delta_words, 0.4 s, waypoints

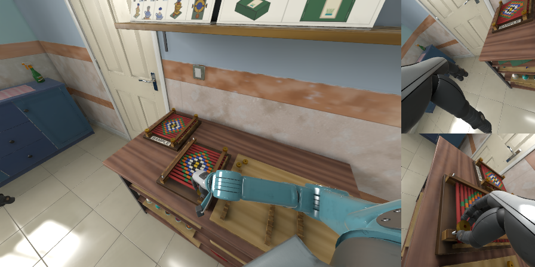R 1 527 265, 0 100 0, -51 0 86, 20, tips 16 31 124, 24 66 125, 6 66 125. L -430 327 87, 0 100 0, 37 0 -93, 96, tips 15 12 123, 21 -106 124, 4 -106 125. Base. Head -22 41. Camera 1432, 0 65 76, 100 0 0

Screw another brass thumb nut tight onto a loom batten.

R right 2 down 9 near 3 close 15t502518494i498489496m500491497 B500500500 E500500
